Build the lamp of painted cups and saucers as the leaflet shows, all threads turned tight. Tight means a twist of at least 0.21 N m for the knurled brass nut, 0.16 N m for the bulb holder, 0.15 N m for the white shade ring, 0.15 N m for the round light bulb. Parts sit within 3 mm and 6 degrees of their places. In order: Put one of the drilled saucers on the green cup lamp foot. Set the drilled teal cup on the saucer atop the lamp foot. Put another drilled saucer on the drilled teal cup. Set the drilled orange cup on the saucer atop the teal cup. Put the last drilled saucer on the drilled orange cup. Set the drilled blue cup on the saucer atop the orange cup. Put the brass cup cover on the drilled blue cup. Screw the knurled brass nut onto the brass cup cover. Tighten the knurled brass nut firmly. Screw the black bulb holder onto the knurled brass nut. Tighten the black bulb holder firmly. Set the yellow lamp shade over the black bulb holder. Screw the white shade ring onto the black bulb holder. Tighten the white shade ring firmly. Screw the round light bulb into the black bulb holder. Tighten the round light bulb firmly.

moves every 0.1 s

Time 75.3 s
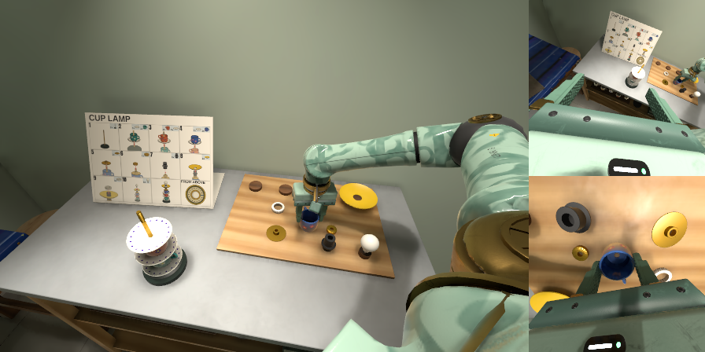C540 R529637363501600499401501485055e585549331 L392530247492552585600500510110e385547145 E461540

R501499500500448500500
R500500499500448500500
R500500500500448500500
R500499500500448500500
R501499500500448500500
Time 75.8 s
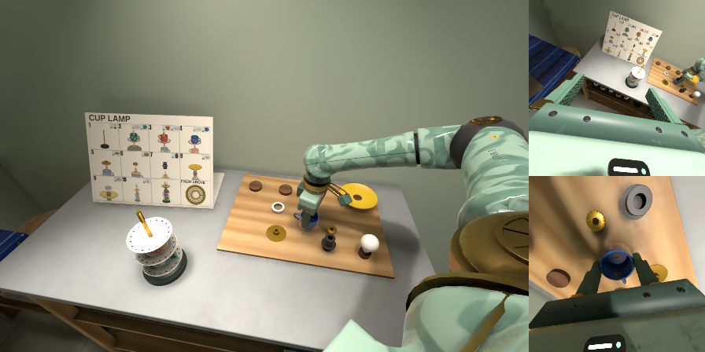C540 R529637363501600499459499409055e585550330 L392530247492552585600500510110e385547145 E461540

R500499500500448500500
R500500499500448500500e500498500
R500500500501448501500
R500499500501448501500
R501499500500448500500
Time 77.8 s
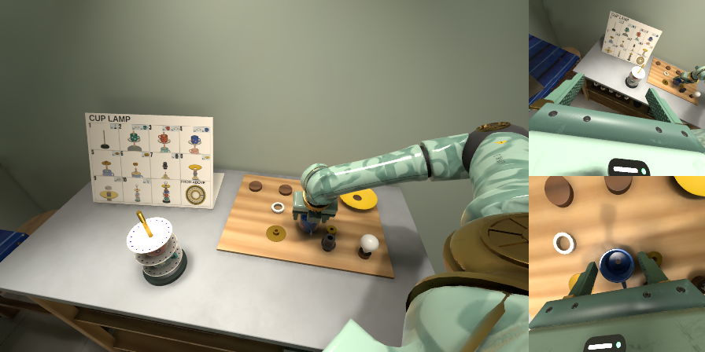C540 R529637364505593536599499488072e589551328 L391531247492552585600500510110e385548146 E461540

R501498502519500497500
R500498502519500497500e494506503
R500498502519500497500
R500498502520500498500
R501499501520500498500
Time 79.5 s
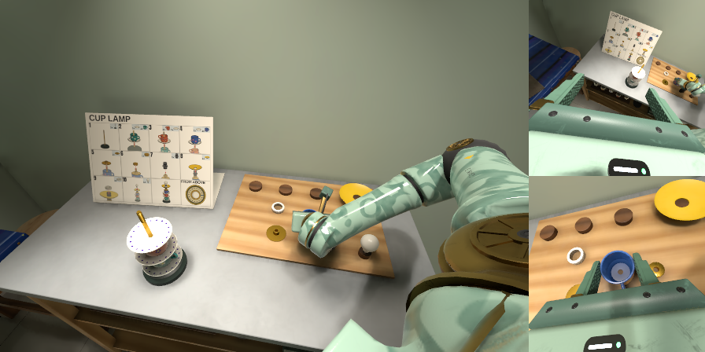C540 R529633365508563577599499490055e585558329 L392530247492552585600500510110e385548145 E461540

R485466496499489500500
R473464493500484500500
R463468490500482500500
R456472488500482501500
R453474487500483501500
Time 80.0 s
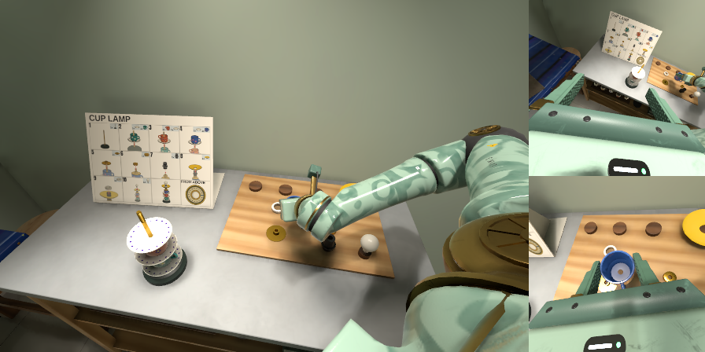C540 R513616361486564575598500518055e587553329 L391530247492552585600500510110e385548146 E461540

R453474486500482500500e483498511
R453475485499482500500
R453475486499482500500
R454474486500482500500
R454474485500482501500
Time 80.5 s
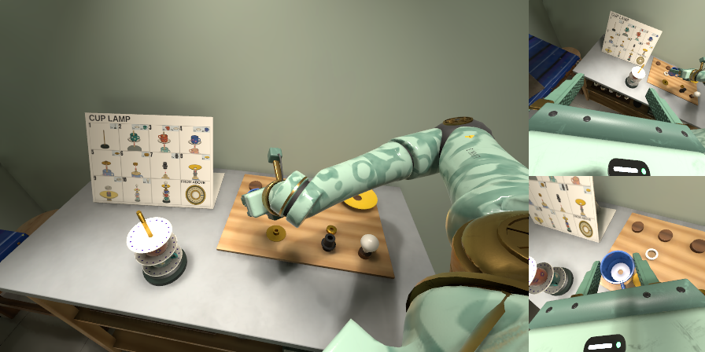C540 R487602353463565566587499550055e576552335 L392530247492552585600500510110e385548145 E461540

R454474485499482501500
R454474485499482500500
R454474484500482500500
R454474484500482501500e472488510
R455474484499482501500
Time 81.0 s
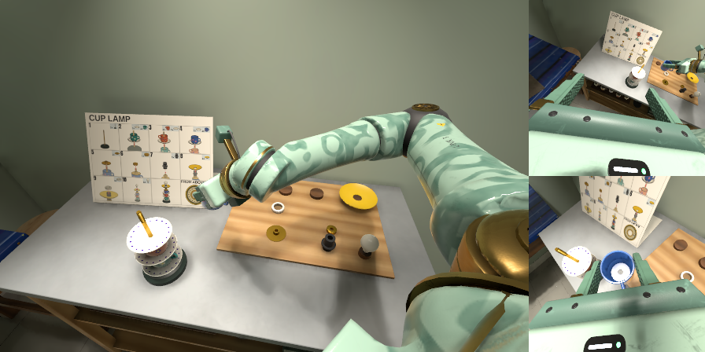C540 R461588344442565549565500576055e561548341 L392530247492552585600500510110e385547145 E461540

R455475484499482500500
R454477484500482500500
R453481484500482501500
R453489483500483501500
R455498484500484500500
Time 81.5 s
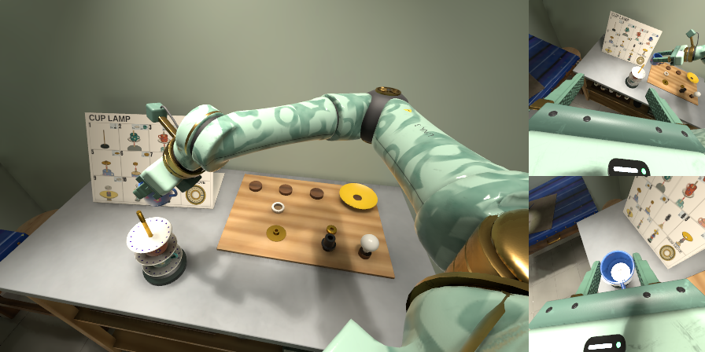C540 R435578335430566527536500593055e543543344 L392530247492552585600500510110e385547145 E461540

R469507490500490500500
R486514496
R497511499
hold
hold
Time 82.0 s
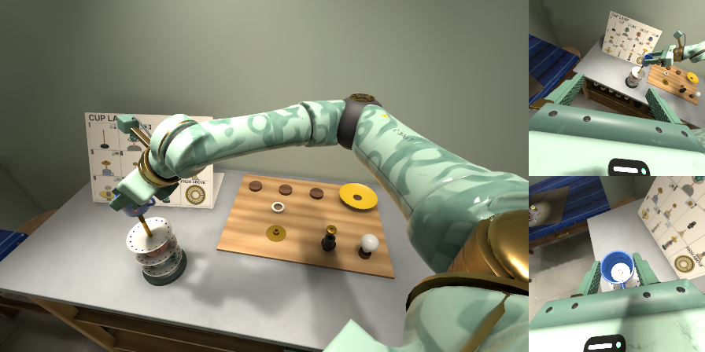C540 R426582332428566520527500596055e536546343 L392530247492552585600500510110e385547145 E461540

R500500500
R500501500
R500502500
R499503499
R499504499
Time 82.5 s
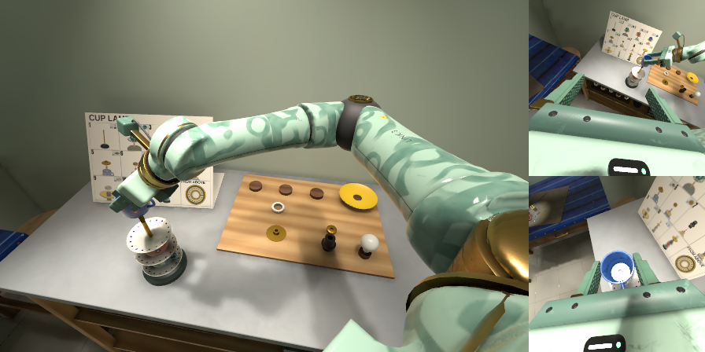C540 R426583331428566520527500596055e535546343 L392530247492552585600500510110e385547145 E461540

R500504500499500500500
R501505500
R501505500
hold
hold
hold
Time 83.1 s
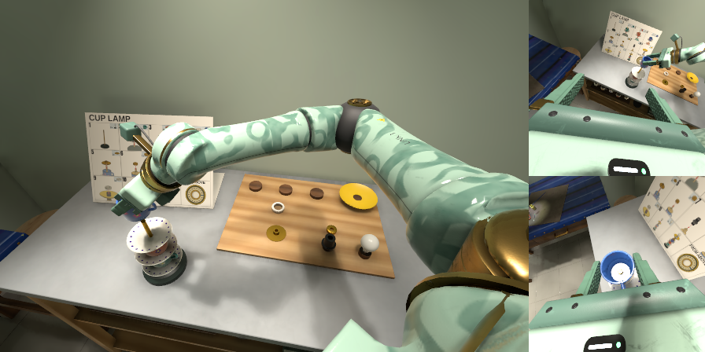C540 R426585332428566520527501596055e535548343 L392530247492552585600500510110e385547145 E461540

R500511500
R500523500
R500530500
R501531500
R501528499
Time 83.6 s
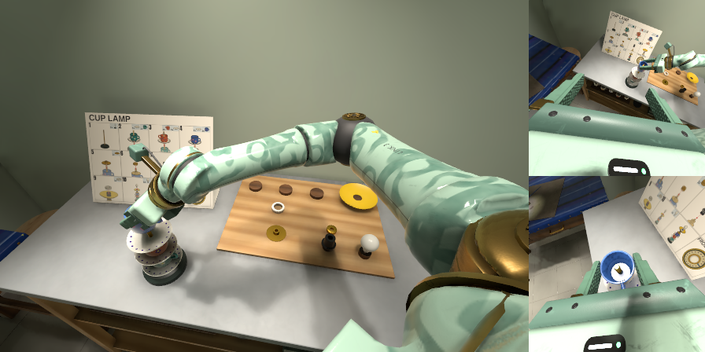C540 R426597332428566520527501596055e535555342 L392530247492552585600500510110e385547145 E461540

R500522499
R500514500
R501508500
R501503499
hold
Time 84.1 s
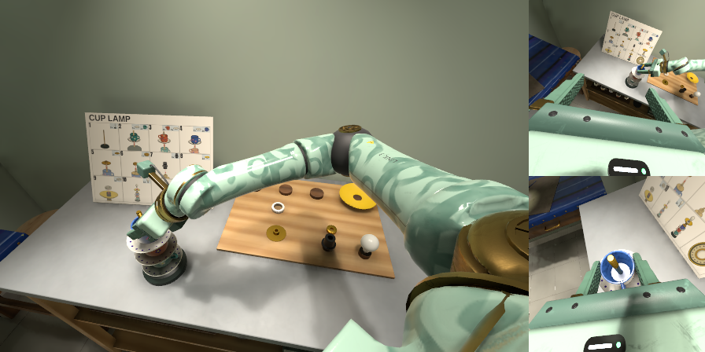C540 R426605332428566520527501596055e535559341 L392530247492552585600500510110e385547145 E461540

R500500500
hold
R500500500500500500527
hold
hold
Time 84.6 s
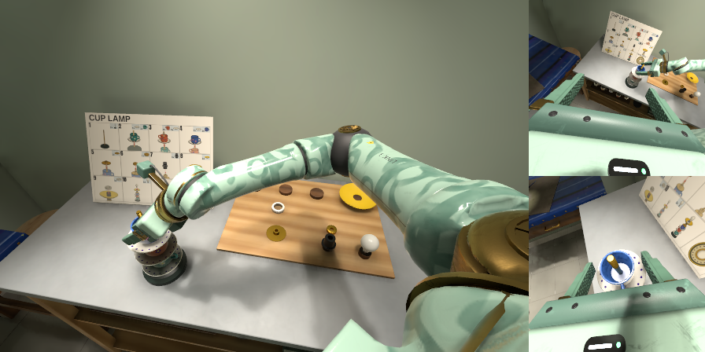C540 R426605332428566520527501596082e535560341 L392530247492552585600500510110e385547145 E461540

hold
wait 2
R509489497
R519478495500501500500
R531473495500503500500
R540475497501504500462
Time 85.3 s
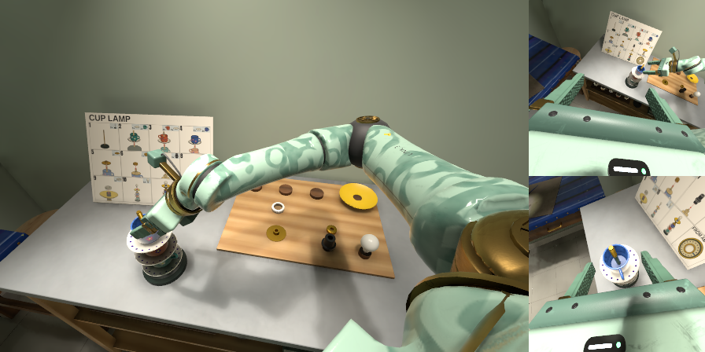C540 R434597330428566521529501596082e542556342 L392530247492552585600500510110e385548145 E461540

R546489502501505500500
R549504508500506500500
R550513512500506500500
R549517513500505501500
R549519513500505501500
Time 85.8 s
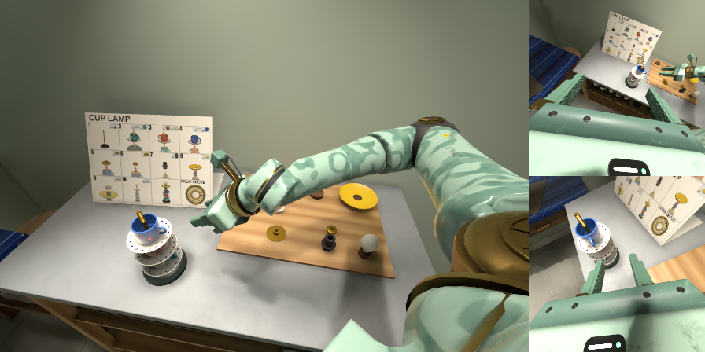C540 R462600335430565530540501592044e568554338 L392530247492552585600500510110e385548145 E461540

R549519513500506500500
R548518513500506500500
R548518513500506500500
R548519513501506500500
R548519513501505500500
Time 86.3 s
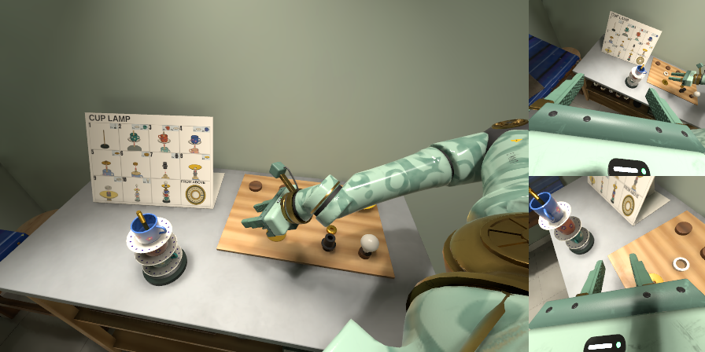C540 R489610343433564538550500587044e592549326 L392530247492552585600500510110e385548145 E461540

R548519514500505500500
R546521514500506500500
R537528515500506500500
R526534517500505500500
R511532514501504500500
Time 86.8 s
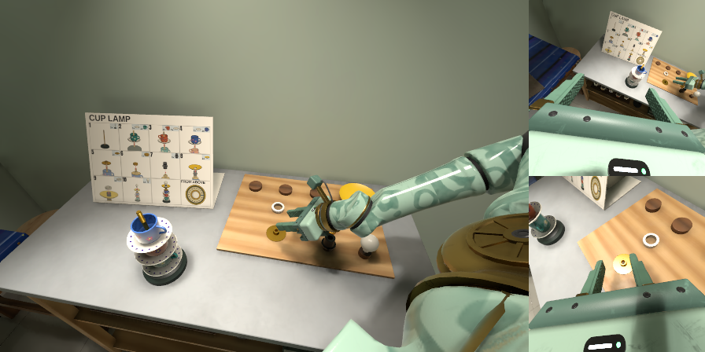C540 R508624351437564544557501582044e600544319 L392530247492552585600500510110e385548146 E461540

R499524508
R496512504500501500500
hold
R500500500
hold
R499501500
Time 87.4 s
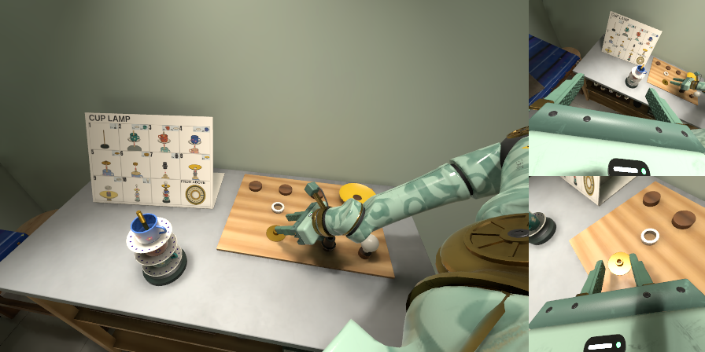C540 R508630353438564545559501581044e597548321 L392530247492552585600500510110e385547145 E461540

R496509503
R492518506
R490522507
R491522507
R494517505
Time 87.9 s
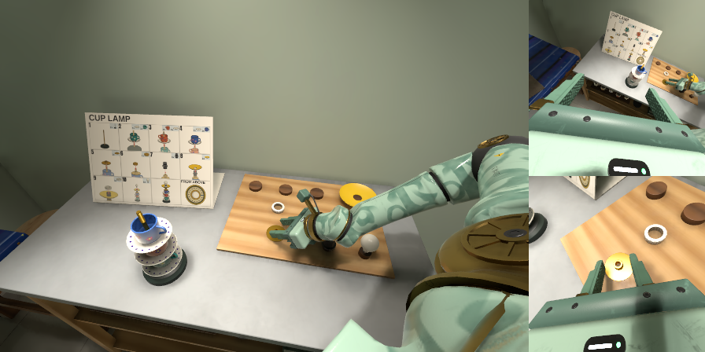C540 R504638355437564545559501581044e592556325 L392530247492552585600500510110e385547145 E461540

R496510503
R498505501
hold
R501500500
R501499500500501500460
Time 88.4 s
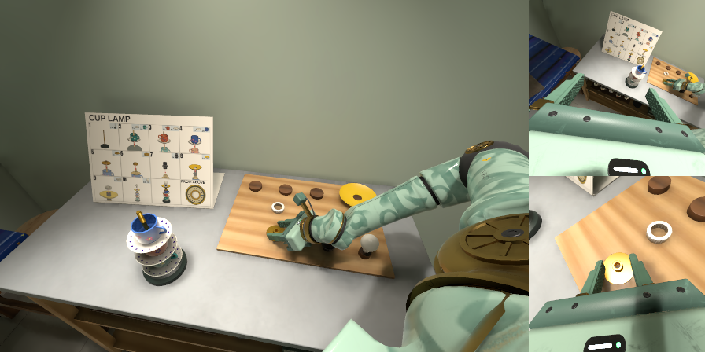C540 R502643357438564545559501581044e590558326 L392530247492552585600500510110e385547145 E461540

R501500500500501500460
R500500500500500500461
hold
hold
hold
R500487500
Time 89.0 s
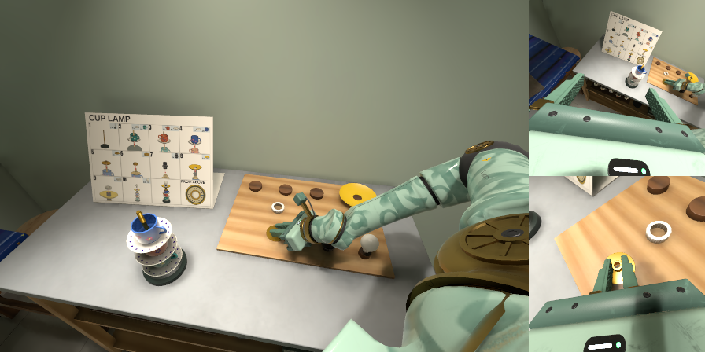C540 R502643357438564546560501580016e590558326 L392530247492552585600500510110e385547145 E461540

R498474499
R491466495
R482463491
R473465487e493493507
R466469484
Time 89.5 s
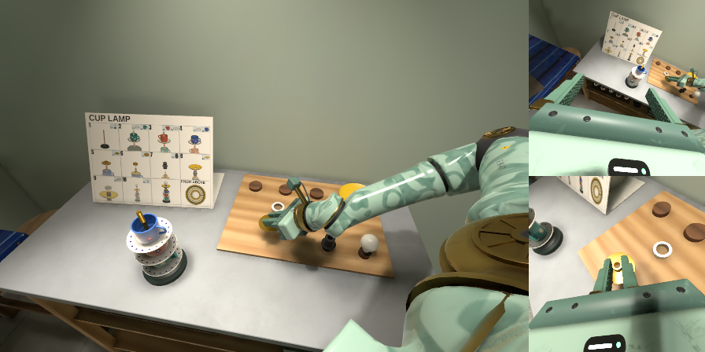C540 R495625353438564546560501580016e591552326 L392530247492552585600500510110e385547146 E461540

R464470483
R464471483
R464470483
R464470483
R464471483
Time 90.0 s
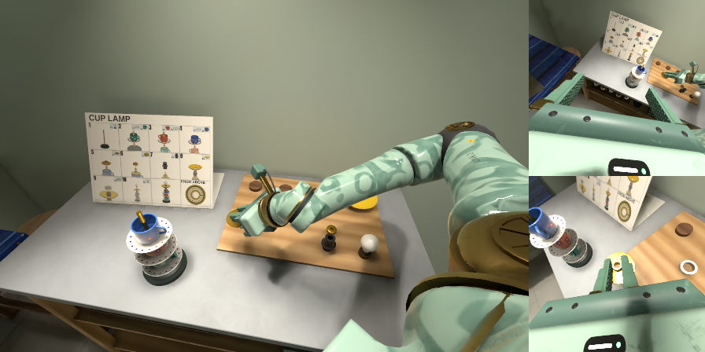C540 R477611345438564546560500580016e578554334 L392530247492552585600500510110e385547145 E461540

R464471483
R464470483
R464470482
R463472482e452492511
R462474482
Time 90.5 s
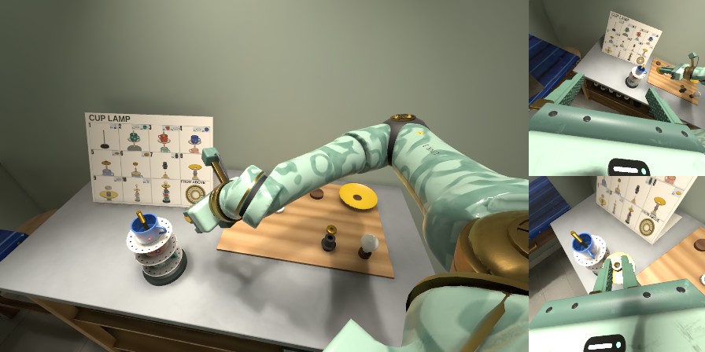C540 R457595335438564546560500580016e554553342 L392530247492552585600500510110e385547145 E461540

R461481482
R461490482
R468496485
R478500489
R489501494
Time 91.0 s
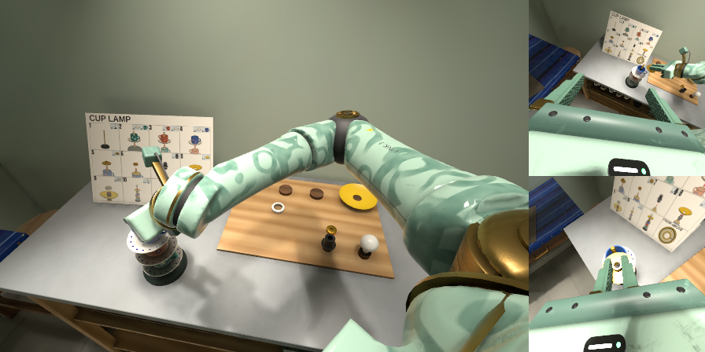C540 R437589326438564546560500580016e531553342 L391531247492552585600500510110e385548146 E461540

hold
hold
R495500504499500500500
R489500509
R486500511500500500500
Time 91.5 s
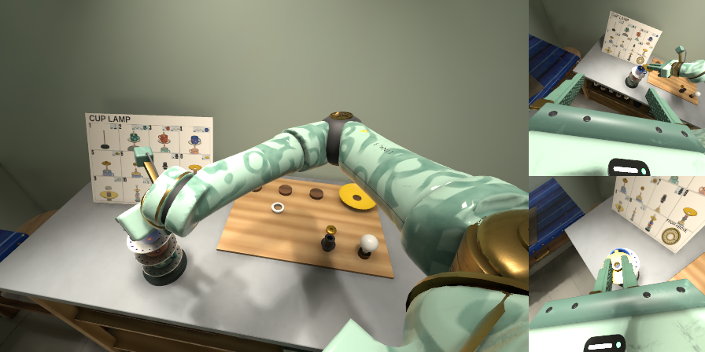C540 R433589327438564545560501580016e529553341 L391531247492552585600500510110e385548146 E461540

R486499511
R487499510
R489499507
R494500504
R499501501
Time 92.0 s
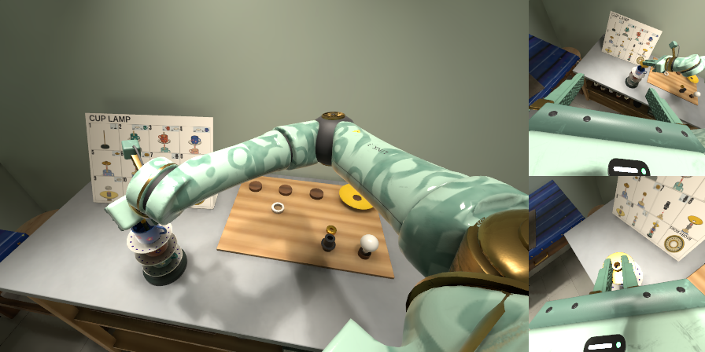C540 R427590332438564546560500580016e526553340 L391531247492552585600500510110e385548146 E461540

R501503500
R501504500
R501504500
R500505500
hold
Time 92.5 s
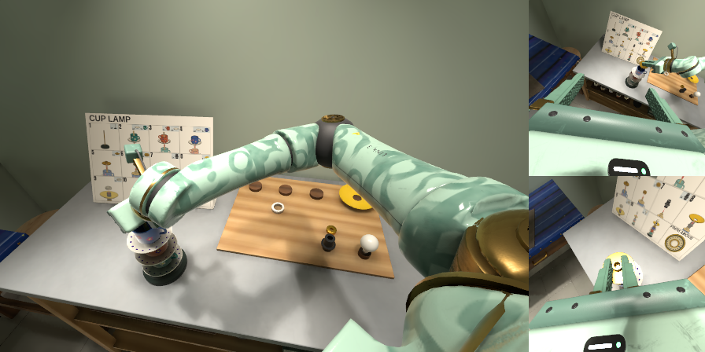C540 R427591332438564546560501580016e526554340 L391531247492552585600500510110e385548146 E461540

hold
R501499499
hold
R501501500
R500510500
R500519500
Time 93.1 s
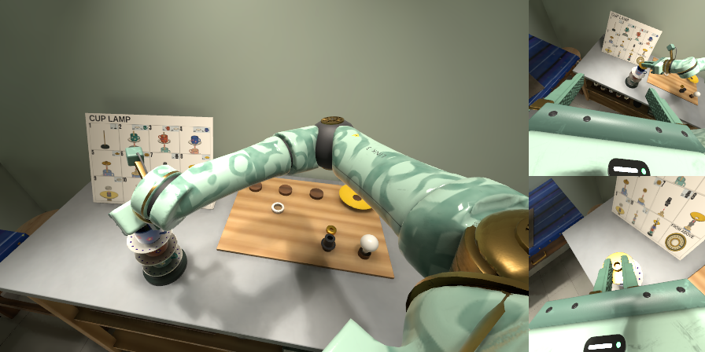C540 R427594332438564546560501580016e526556340 L391531247492552585600500510110e385548146 E461540

R500518500
R501512499
R501505499
hold
hold
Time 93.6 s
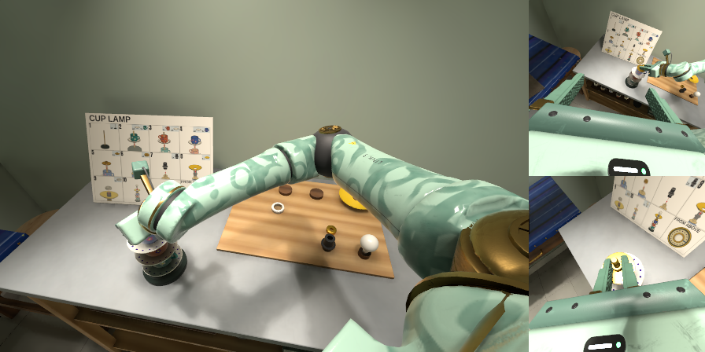C540 R427600332438564546560501580016e526559339 L391531247492552585600500510110e385548146 E461540

R500499500500500500527
hold
hold
hold
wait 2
R508490494
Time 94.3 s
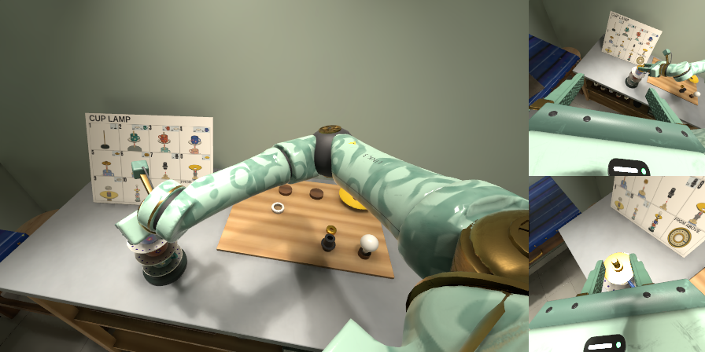C540 R427599332438564546560501580043e526559339 L391531247492552585600500510110e385548146 E461540

R517479488499501499500
R529474486495502497500
R539476489492503495506
R547490498491504494500
R550504507491504494500
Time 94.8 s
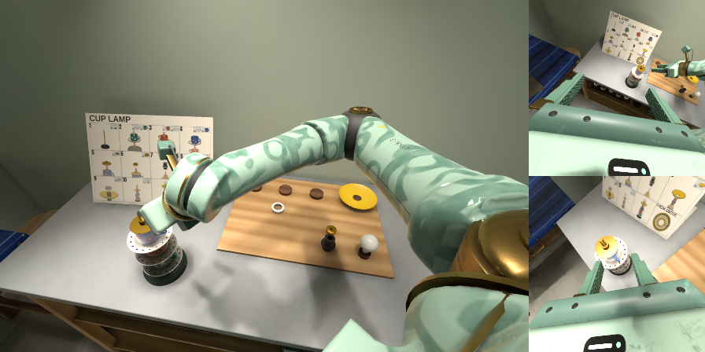C540 R444590327444572541563504578049e537551343 L391531247492552585600500510110e385548146 E461540

R551512513490505494500
R551515515490505494500
R551516515491505493500
R551517515491505493500
R551517515491505494500
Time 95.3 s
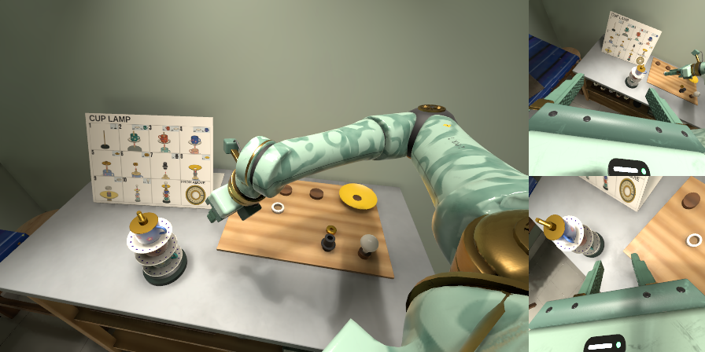C540 R474599336457585531571510569049e565549340 L391531247492552585600500510110e385548146 E461540

R551516515491505493500
R550516515492505493500
R550516516492505493500
R551516515492505493500
R550516515492505493500
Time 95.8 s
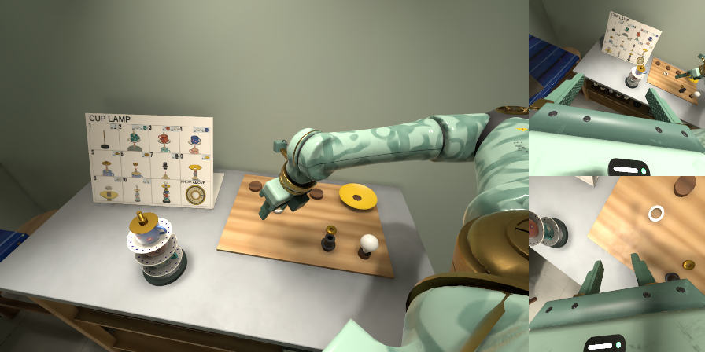C540 R500607344470593522578511562049e588545329 L391531247492552585600500510110e385548146 E461540

R550516515493505493500
R550515515493506493500
R550515515493506492500
R550516515493505492500
R549518515493505492500
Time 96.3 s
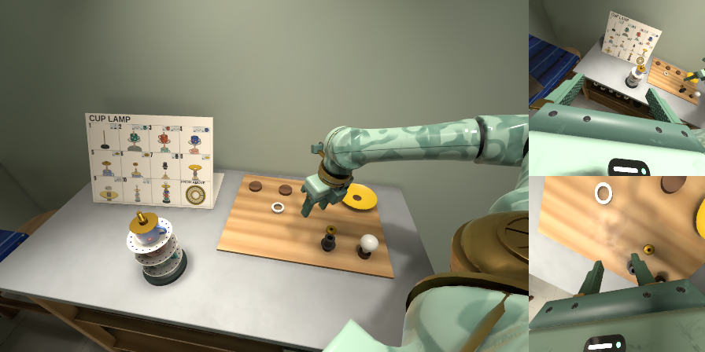C540 R530617354486599510586507551049e600541319 L391531247492552585600500510110e385548146 E461540

R547520514493506492500
R539530511494506492500
R529538508494506492500
R516535504496504494500
R506526501498502496500
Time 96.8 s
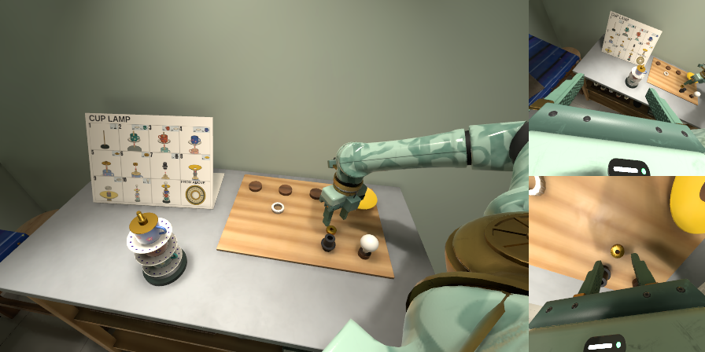C540 R546633358499600500590501543049e599543320 L391531247492552585600500510110e385548145 E461540

R501513499499501498500
hold
R500500500
R500500500
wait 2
R500507500
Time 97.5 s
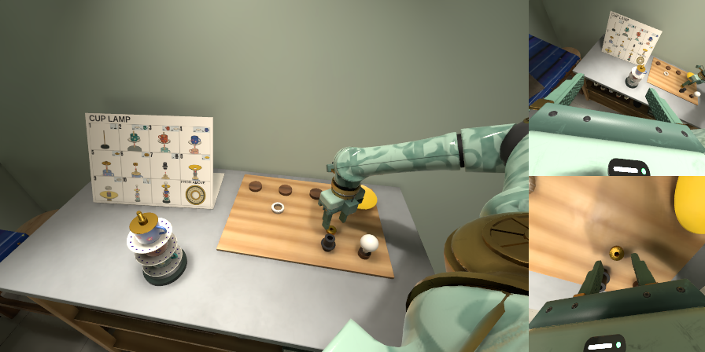C540 R546637358500600499591500542049e597545322 L391531247492552585600500510110e385548146 E461540

R500515500
R500518500
R499516500
R500512500
R500507500
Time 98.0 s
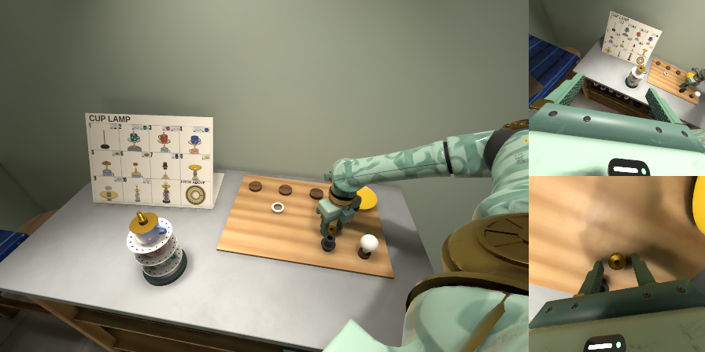C540 R546645358500600499591500542049e594548324 L391531247492552585600500510110e385548146 E461540

R500503500
R501501500
hold
R500500500500501500460
R500500500500500500460
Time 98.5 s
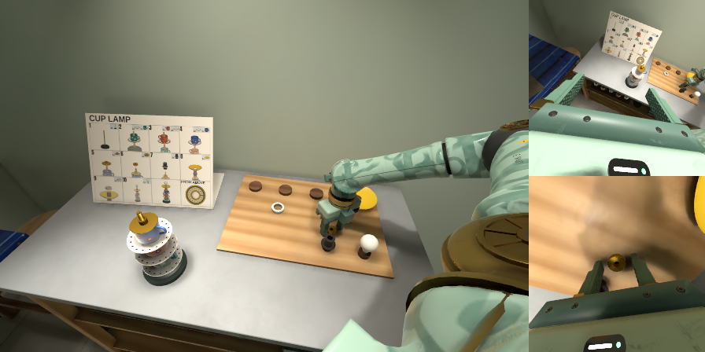C540 R546646358500600499591500541049e594548324 L391531247492552585600500510110e385548146 E461540

R500500500500500500460
R500500499500500500473
hold
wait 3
R500486500500498500500
R498471499500494500500
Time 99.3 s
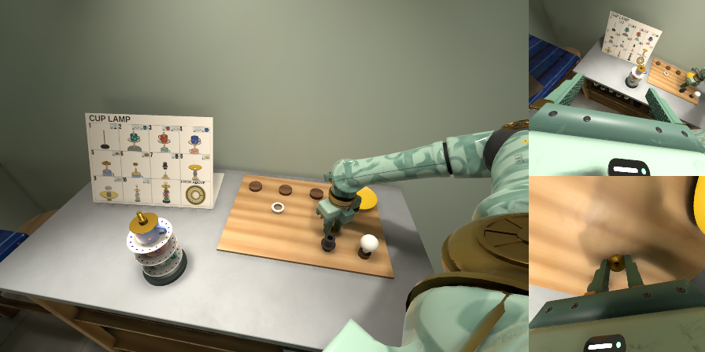C540 R546645358501600499591500542027e595547324 L391531247492552585600500510110e385548146 E461540

R491463497500489500500
R482461495500485500500
R469466493500483500500
R459473491499482500500
R453477490499482500500e478504519
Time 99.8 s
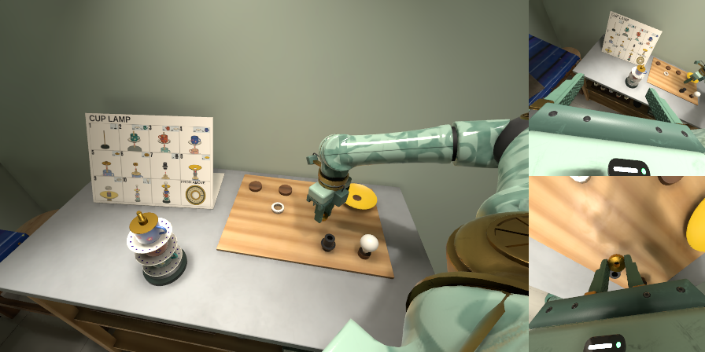C540 R535626356500600500577500563027e594545325 L391531247492552585600500510110e385548146 E461540

R452478490500483500500e473502521
R452478490500483500500
R453479489499483500500
R453478489500483500500
R452478489500483500500
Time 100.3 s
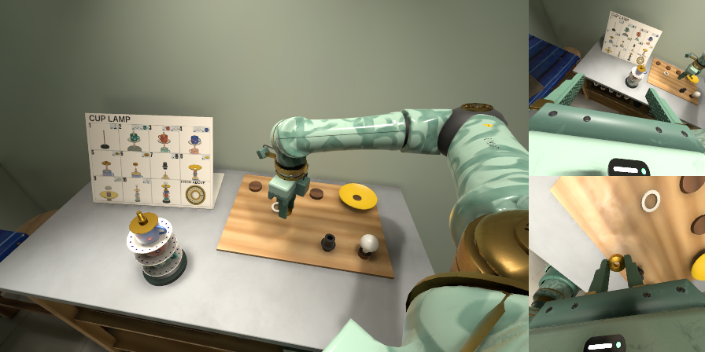C540 R507613349501600500549500587027e577546336 L391531247492552585600500510110e385548146 E461540

R452479489500482500500
R453479489500482501500
R453478490500483501500
R453478490500483500500e454490510
R453478489500483500500
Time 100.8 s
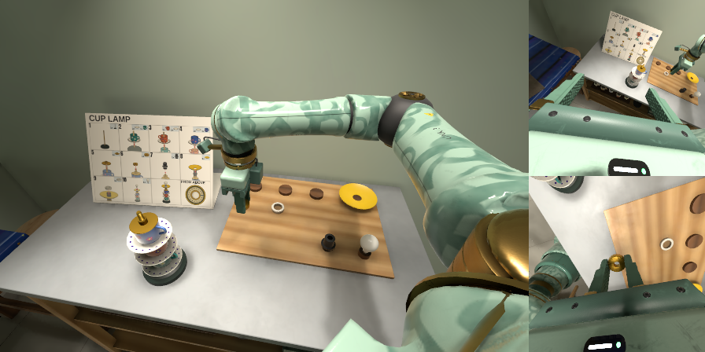C540 R483602344501600499521500598027e552544343 L391531247492552585600500510110e385548146 E461540

R453478489500483501500
R453478489500483501500
R454478489500483501500
R453479490500483501500
R452481490500483501500
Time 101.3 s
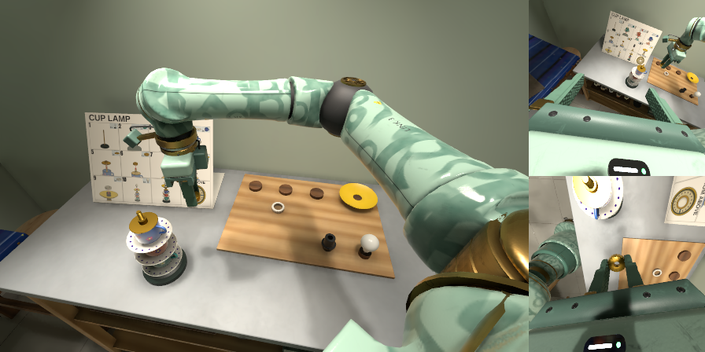C540 R457590338501600499488501599027e526539342 L392530247492552585600500510110e385547145 E461540

R451488489501483501500
R453495489501483501500
R462500491501487501500
R474504494500492501500
R487503498
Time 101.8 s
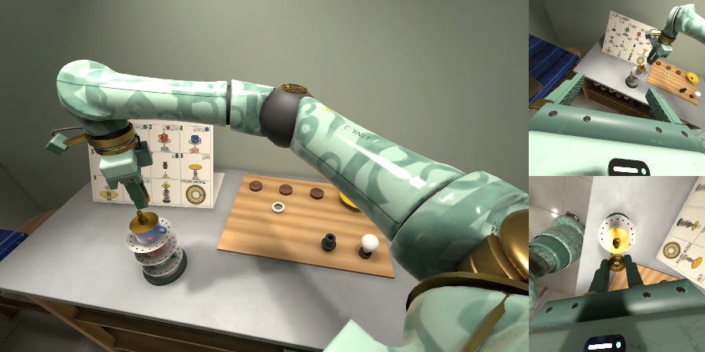C540 R432586332501600499459502591027e504539333 L392530247492552585600500510110e385547146 E461540

R497501500
R501500500501500500500
hold
R500501500
R497505499
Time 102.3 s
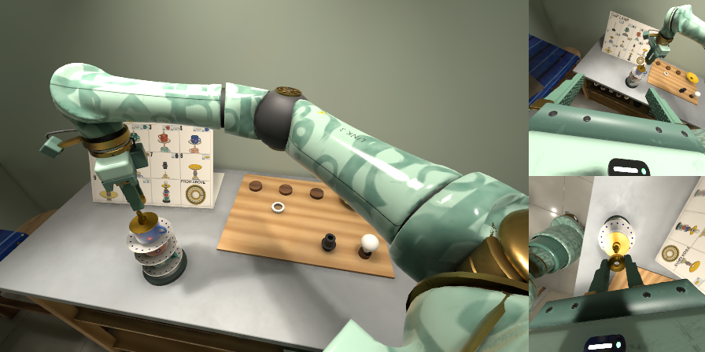C540 R431587332501600500458501591027e503540332 L392530247492552585600500510110e385547146 E461540

R495509498
R495510499
R497510499
R499507499
R500505500
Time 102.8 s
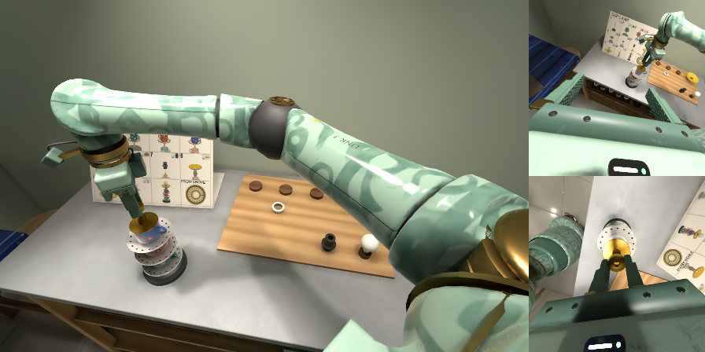C540 R429592331501600500458501591027e501543331 L392530247492552585600500510110e385547145 E461540

R501504500
R501504500
hold
R500501500
hold
hold
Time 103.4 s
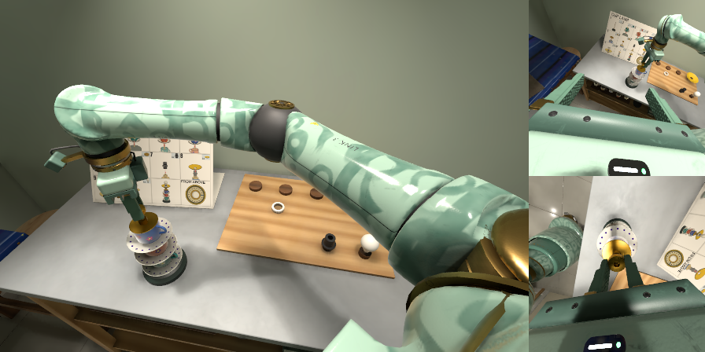C540 R429594331501600499458501591027e501544331 L392530247492552585600500510110e385547145 E461540

R500504500
R500509500
R500510500
R500507500
hold
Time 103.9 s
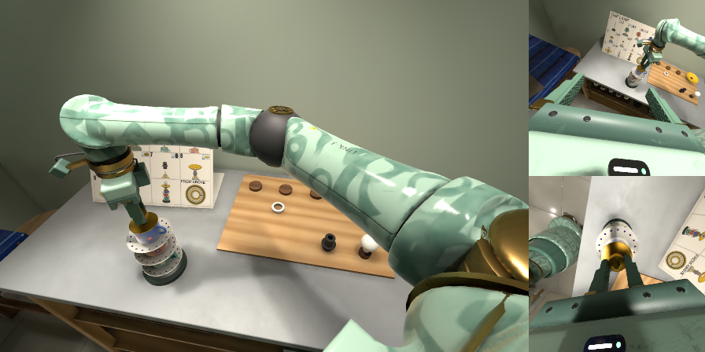C540 R429597331501600499458501591027e501546331 L392530247492552585600500510110e385547145 E461540

R500500500
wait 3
R500501500
hold
hold
R500501501500523500500e501493501
R500501501500547500500
R500501501500555500500
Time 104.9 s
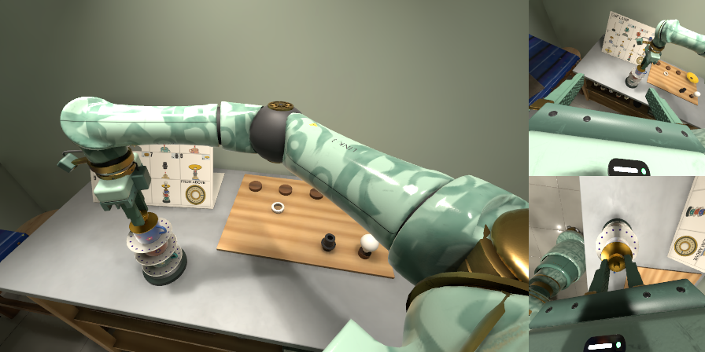C540 R429598331501600500491500600027e501544331 L392530247492552585600500510110e385548146 E461540

R500501501500555500500
R500500501500555500500
R500500501500555500500e500485500
R500500501500555500500
R501500501499555500500
